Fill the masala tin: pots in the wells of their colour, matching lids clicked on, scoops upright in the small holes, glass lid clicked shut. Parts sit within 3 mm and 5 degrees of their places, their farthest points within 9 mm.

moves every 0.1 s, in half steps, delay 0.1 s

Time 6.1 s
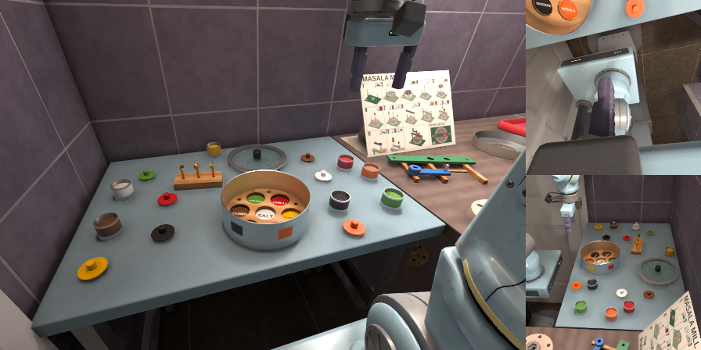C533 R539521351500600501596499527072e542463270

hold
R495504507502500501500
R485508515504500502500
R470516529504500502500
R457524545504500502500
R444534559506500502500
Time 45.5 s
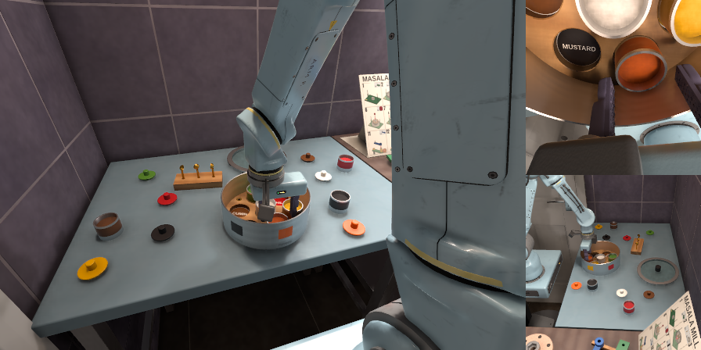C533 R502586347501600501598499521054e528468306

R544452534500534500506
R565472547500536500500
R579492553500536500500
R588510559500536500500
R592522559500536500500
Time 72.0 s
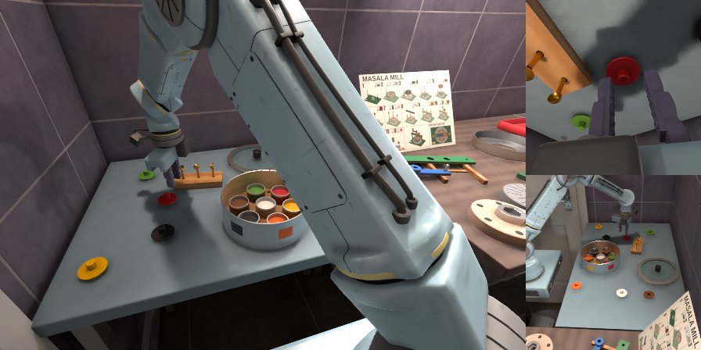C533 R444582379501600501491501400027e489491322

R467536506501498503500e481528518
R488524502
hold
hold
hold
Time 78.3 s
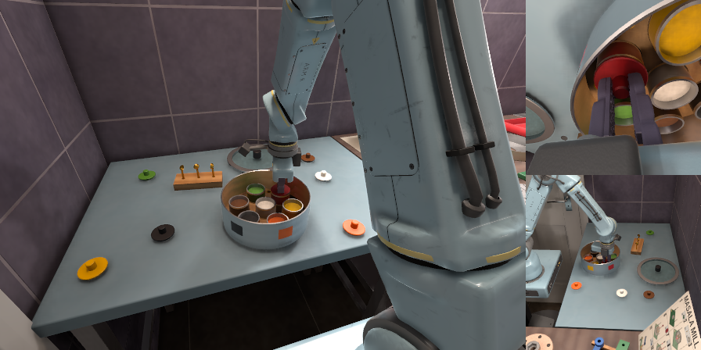C533 R512586377500600501496501400014e521477322

R500504500500498500510
R500500500500500500508
hold
hold
hold
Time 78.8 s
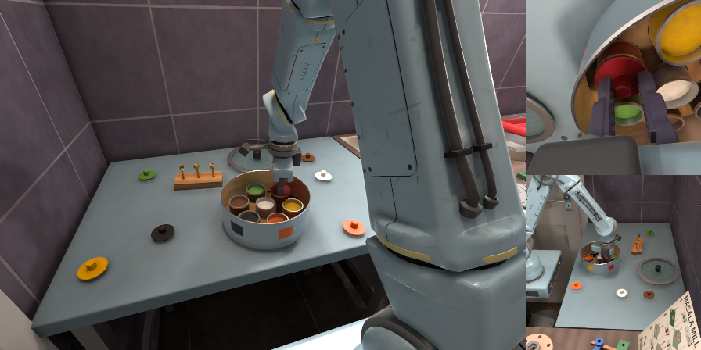C533 R512586377500600501497501400022e521477322

R498498504
R499496506
R500486504
R501474503
R506460507
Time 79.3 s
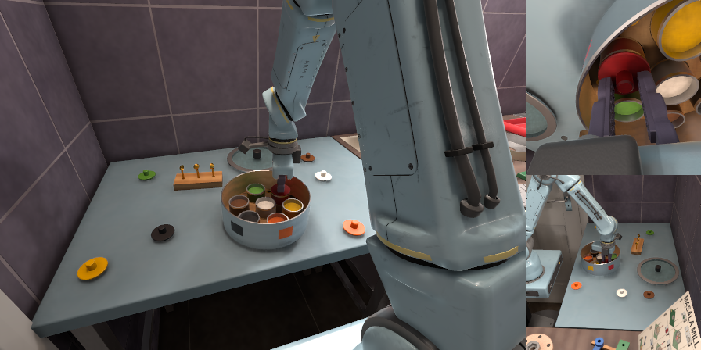C533 R512585378500600500496500400022e521476321

R514456513
R533462529
R550472545502500501506
R564490558
R569500562
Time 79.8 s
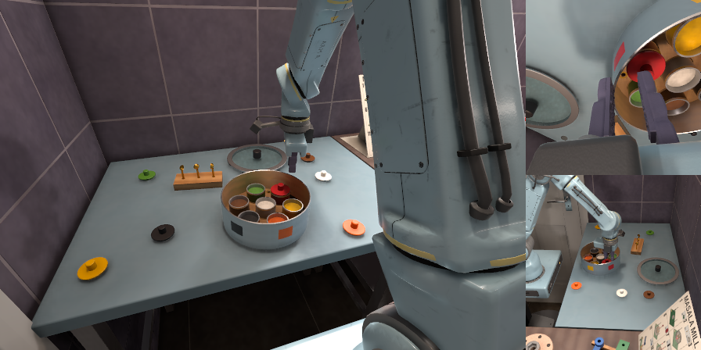C533 R520574385500600501496501400024e526474319

R573510564
R575518565
R573526564
R566534559
R555542545
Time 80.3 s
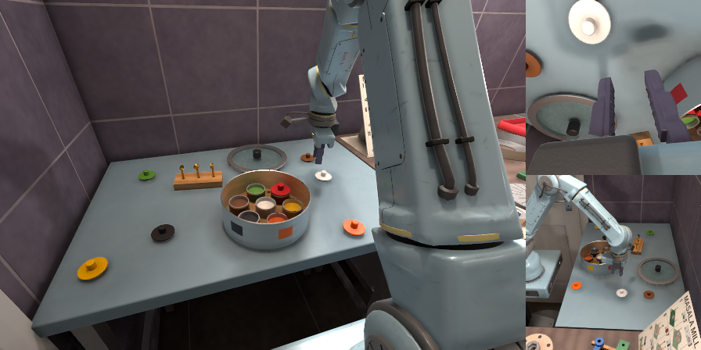C533 R540579403500600501496501400028e532482333

R539546532
R519538517
R506530507
R500516500
R500504500
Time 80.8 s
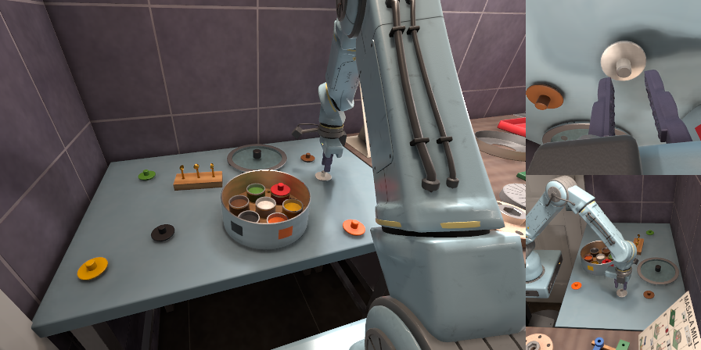C533 R547588409500600501496501400028e536490343

R500500500499500502500
hold
hold
R497506501
R497512501
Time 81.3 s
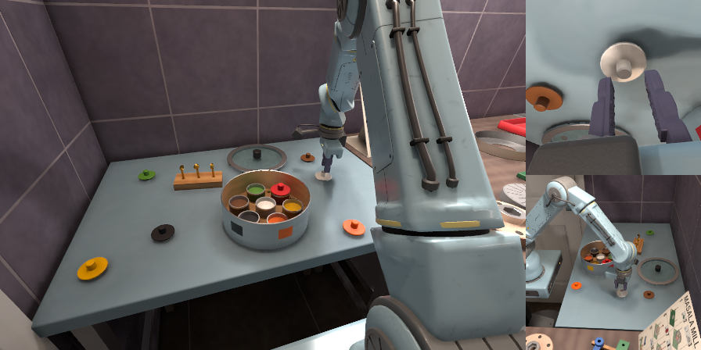C533 R547589409500600501497501400028e537490344

R497520501
R498522499
R499522497
R500516496
R500510496
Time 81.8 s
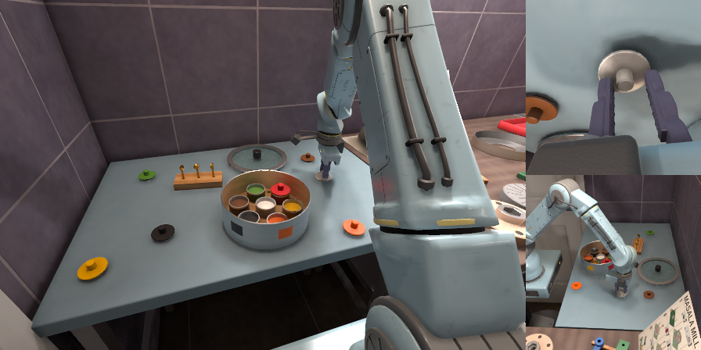C533 R547594409500600501497501400028e536492346

R500506496
hold
hold
R500500500500500500472
hold
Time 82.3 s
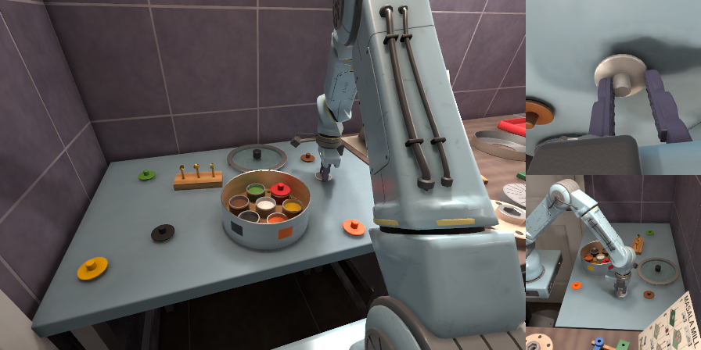C533 R547595408500600501497501400028e536493346

hold
hold
hold
hold
R500498500
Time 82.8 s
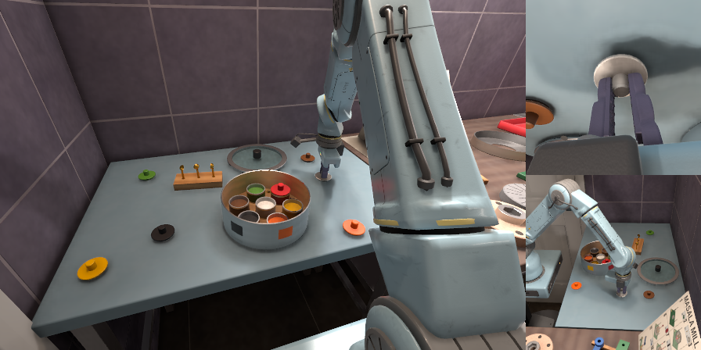C533 R547595408500600501497501400014e536493346

R500488500
R500472500
R495450496
R488436488
R470432470
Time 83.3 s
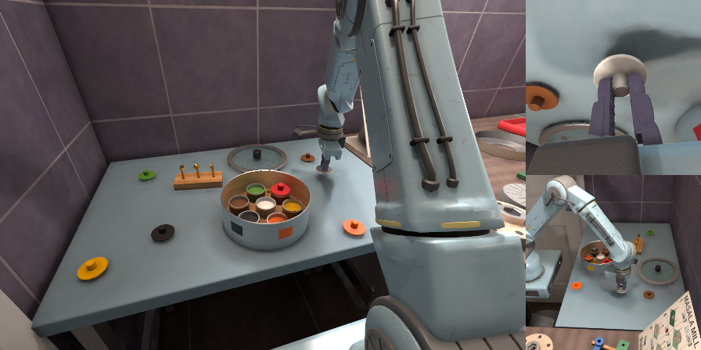C533 R546587407499600501496501400014e536490343

R452438454
R438450441
R432464434
R428476430
R428484428
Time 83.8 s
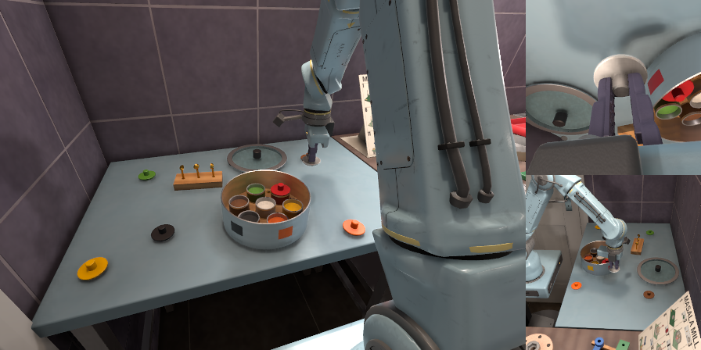C533 R531574393499600501496501400014e530478327

R427488427
R425492427
R427500427
R428508428
R439522439e488494477
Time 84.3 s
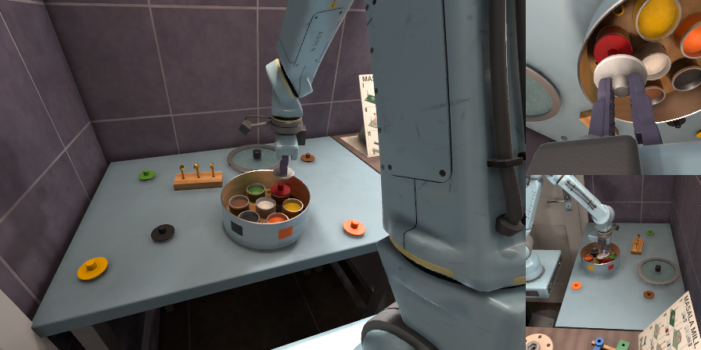C533 R511572372499600501496501400014e525471311

R457534458e488502497
R477538477500500500500e485506509
R489532489e487508514
R499516497
hold
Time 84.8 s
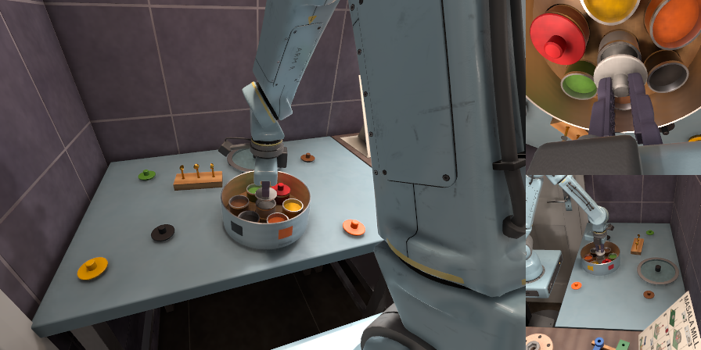C533 R502580364499600501496501400014e521471310

R500500500
hold
R500502500
R498508499
R497516501
R499518502
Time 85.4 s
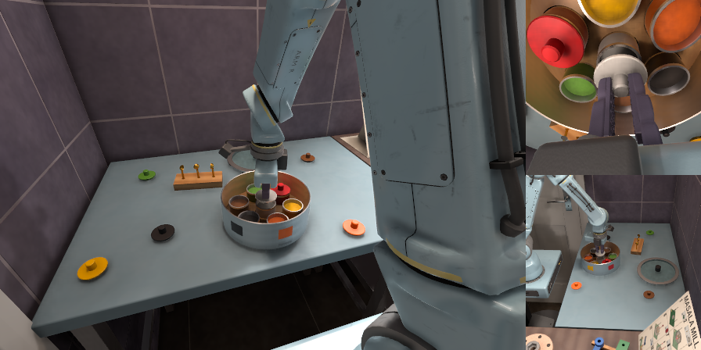C533 R502582364499600501496501400014e521472310

R500516500
R500514500
R500514500
R500518500
R500520500
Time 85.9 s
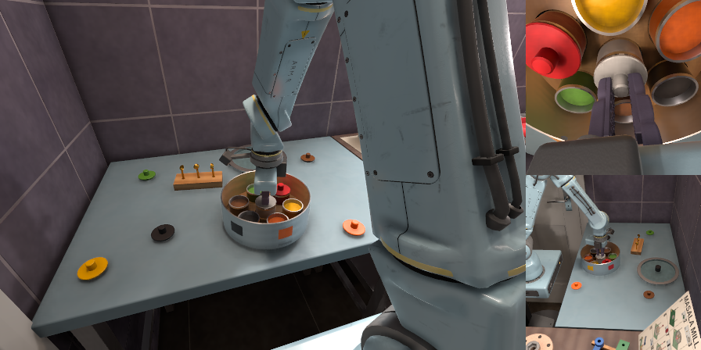C533 R502586364499600501496501400014e519473314

R500524500
R500532500
R500534500
R500538500
R500540500
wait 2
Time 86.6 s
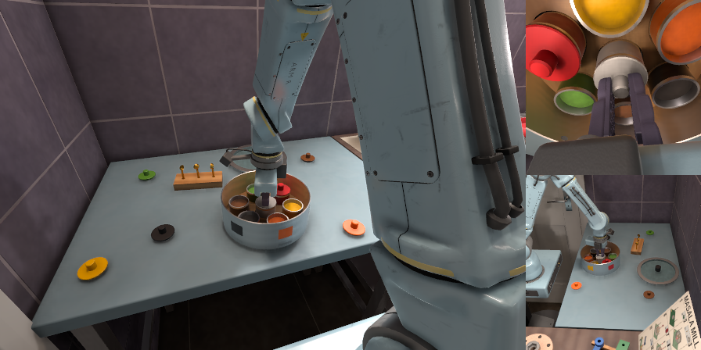C533 R502587364499600501496501400014e519474315

R500520500
R500504500501500498510
R500502500501500498508
R500502500
hold
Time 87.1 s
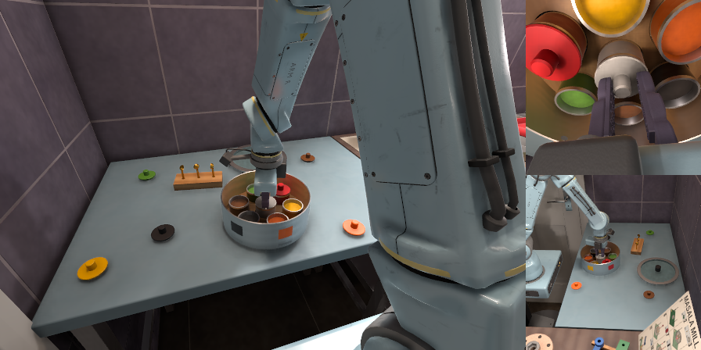C533 R502587365500600501496501400022e518474314

hold
R498500504
R499496506
R499486506
R502472501
R510460498500498500500
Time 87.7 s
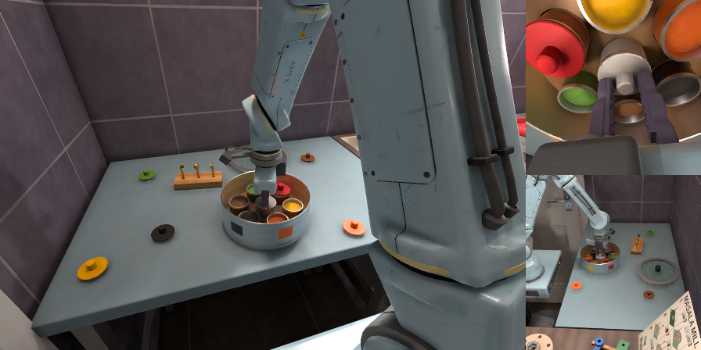C533 R502585366500600501496501400022e519473314

R524454495500496500500
R551458492
R574472484500498500506
R588488481500496500500
R597500481
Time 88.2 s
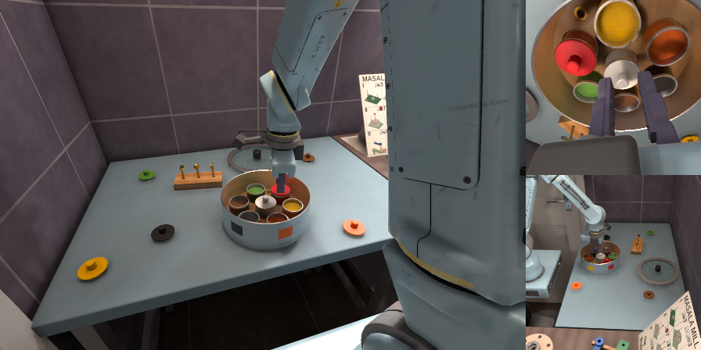C533 R512575363500600501499501400025e527468305

R600508480498498499500
R600514480498498499500
R597522481501498498500
R593530481501498498500
R576538485500496500500
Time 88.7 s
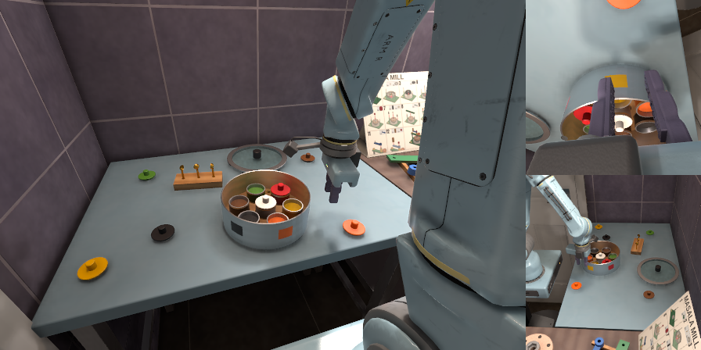C533 R540577358500600501502501400028e536467302

R557546489
R531542494
R511532496499498497500
R503516499
R500506500500500500500
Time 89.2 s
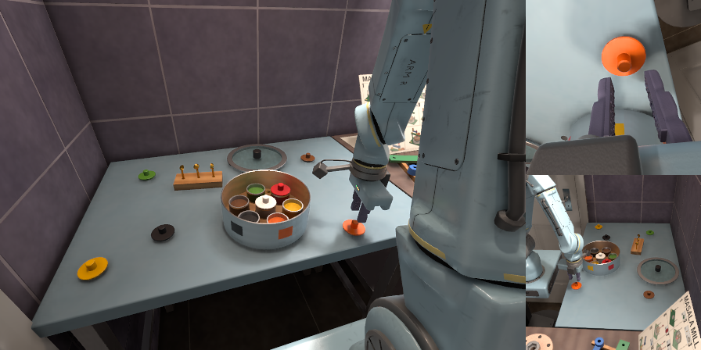C533 R553588355500600501504501400028e540469311

hold
hold
R500508500
R500518500
R500524500
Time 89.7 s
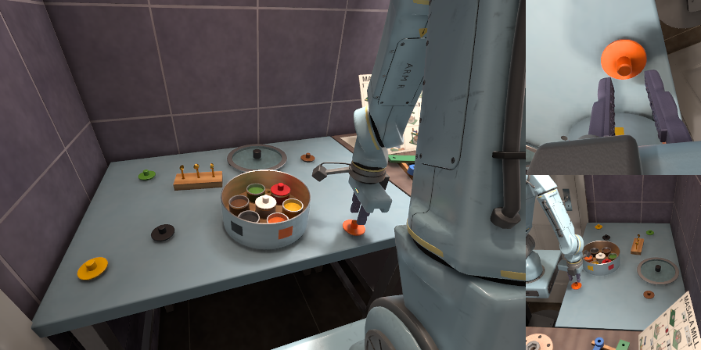C533 R553589355500600501504501400028e540470312

R498524499
R499522497
R500518496
R502510496
R502506496
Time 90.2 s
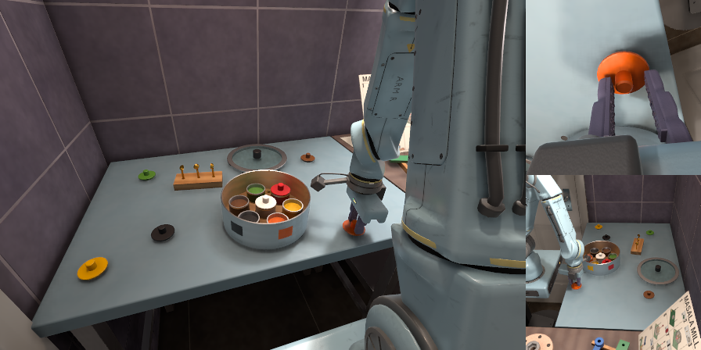C533 R552595354500600501504501400028e540472318

hold
hold
R498500499500500500472
hold
hold
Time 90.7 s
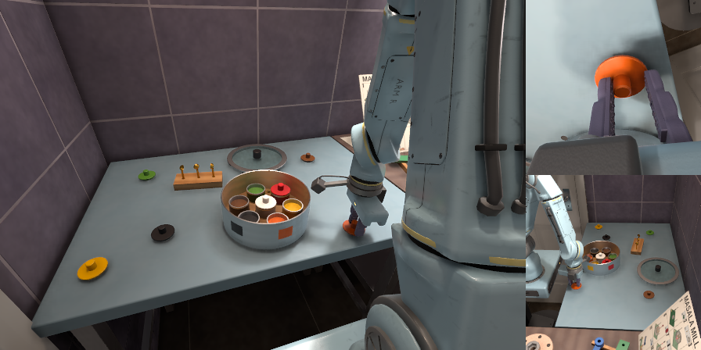C533 R553596354500600501504501400027e541473318

hold
hold
hold
R500498500
R500488500
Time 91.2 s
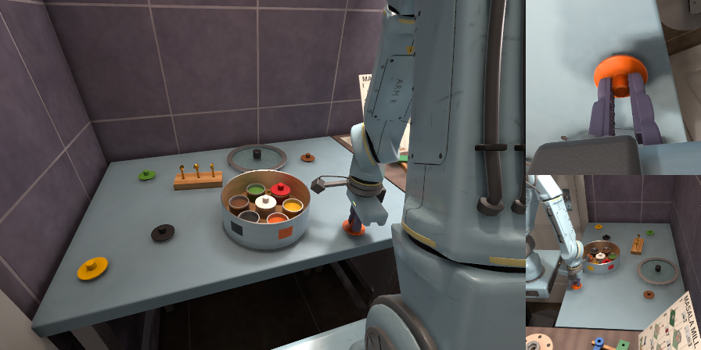C533 R552596354500600501504501400014e541473318

R500474500
R496454500
R489438500
R470430498
R450434496500498500500
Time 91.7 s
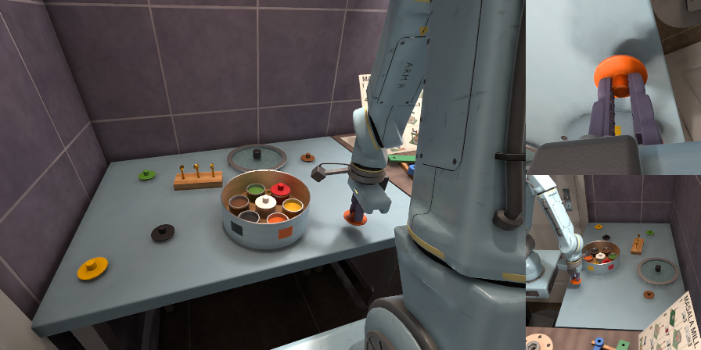C533 R551586354500600501504501400014e539469309

R428446495
R414460494
R408474491
R404484491
R402496491
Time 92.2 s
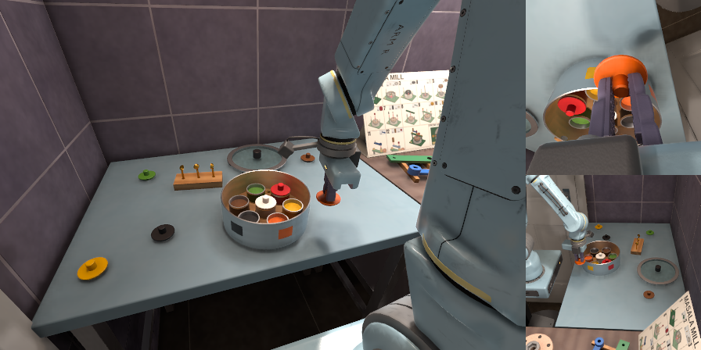C533 R532573352501600501505501400014e536465294

R408508491498498499500
R425522492
R448534495
R473536497
R489530500
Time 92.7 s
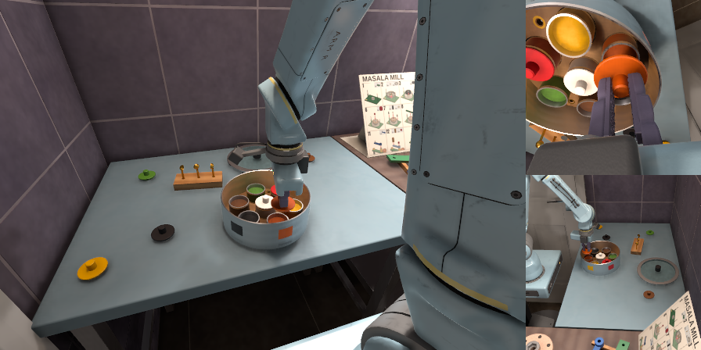C533 R509577350501600500506500400014e528466298

R498516499
hold
hold
hold
R500508500
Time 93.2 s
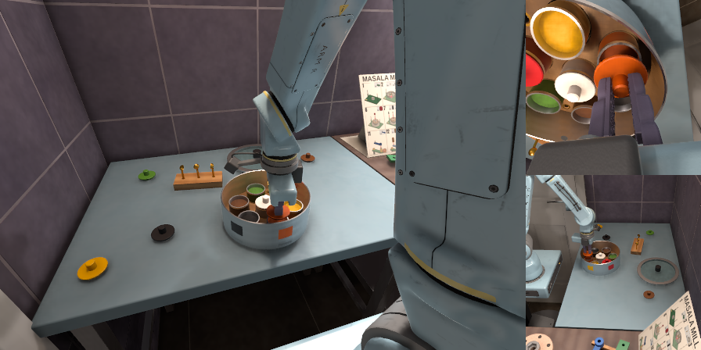C533 R508581350501600500506500400014e526467301

R500516500
R500518500
R500516500
R500514500
R500514500
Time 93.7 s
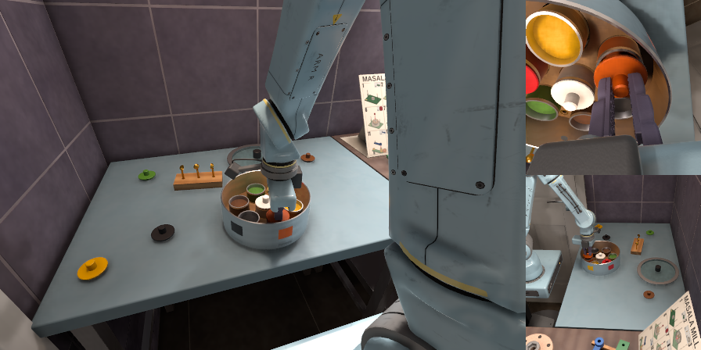C533 R508584350501600500506500400014e524468304

R500516500
R500518500
R500520500
R500528500
R500530500
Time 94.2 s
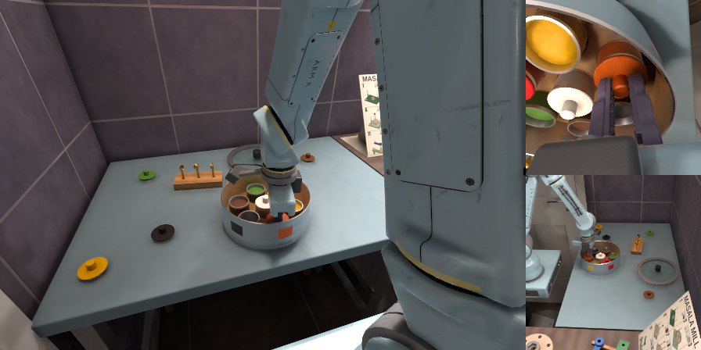C533 R508587350501600501506501400014e523469306

R500534500
R500536500
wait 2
R500518500
R500502500500500500510
R500500500502500501508
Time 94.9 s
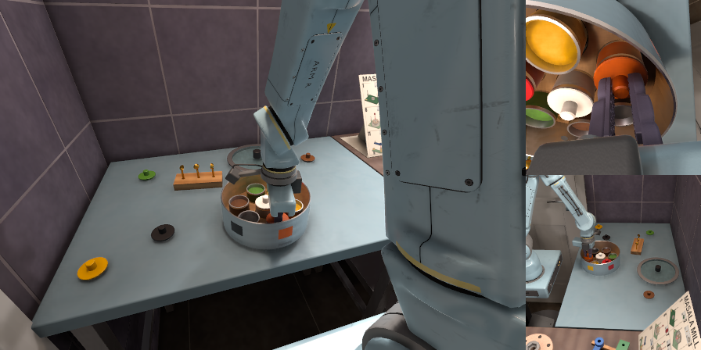C533 R508587350501600500506500400014e523469306

R500500500
hold
R501500503
R500498504
R499496506
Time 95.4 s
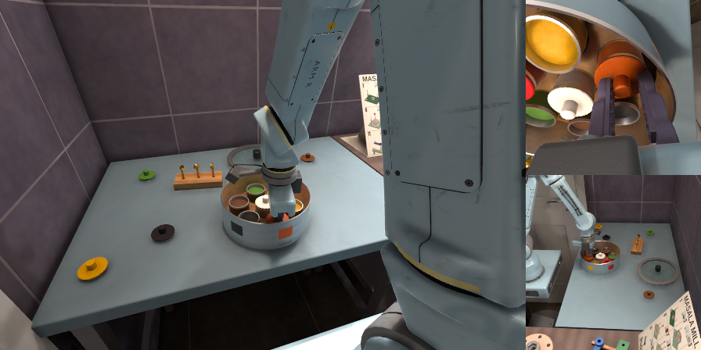C533 R508587350500600501506501400022e524469305

R500486504
R499474502
R489460500
R474452500
R450458500
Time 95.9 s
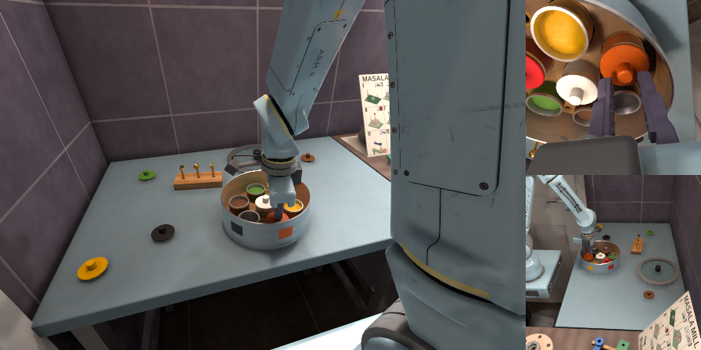C533 R507581351500600501506501400022e526468301

R424470500500500500506
R407488499
R400500499e460514522
R398506500
R400508501
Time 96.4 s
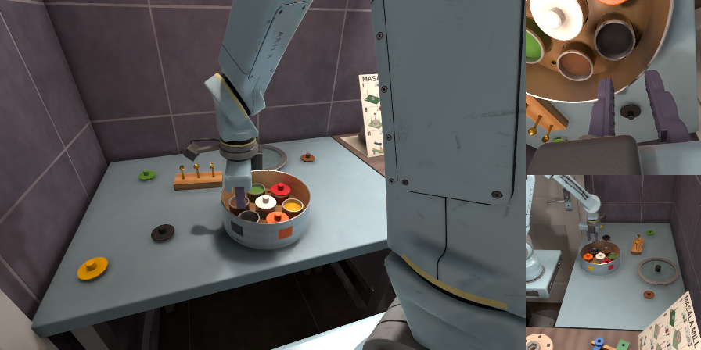C533 R486574351500600501506501400028e520468301

R398512500
R400514501
R400520501
R405528499
R422540499
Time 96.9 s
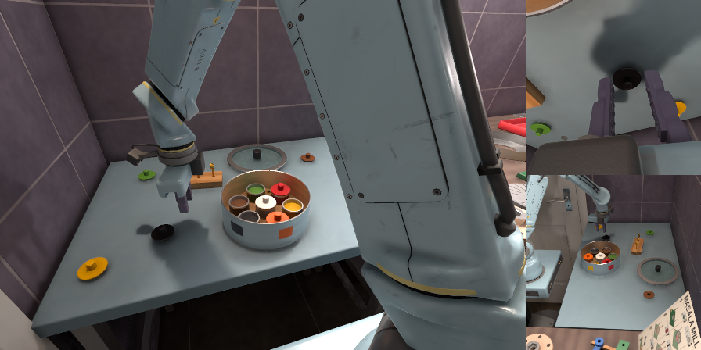C533 R458577351500600501506501400028e504476307

R444546500499502502500
R470542500
R487532499
R498516499
hold
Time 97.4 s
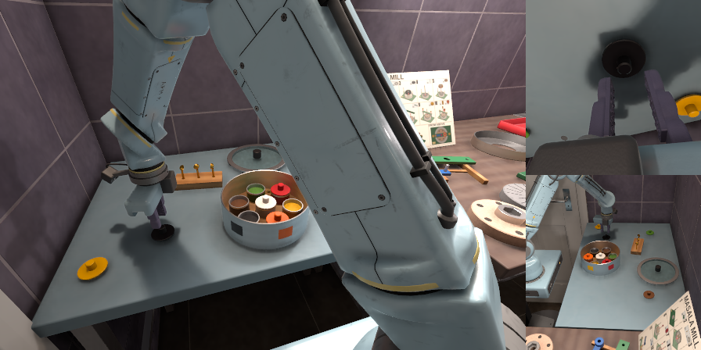C533 R445588351500600501505501400028e492484311

R502500501
hold
R500502500
R500508500
R498516499
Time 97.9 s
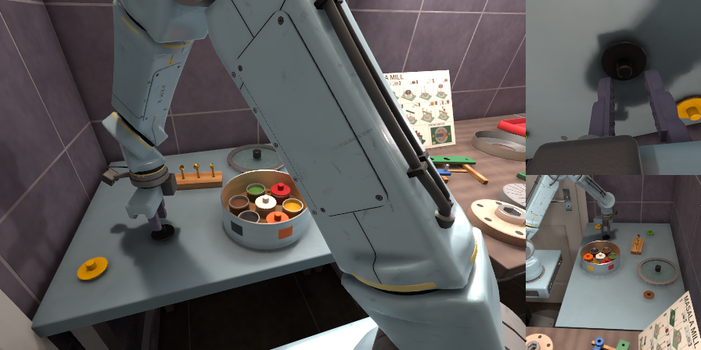C533 R445589351500600501505501400028e492484311

R498522499
R500524500
R501522498
R499516497
R500510496
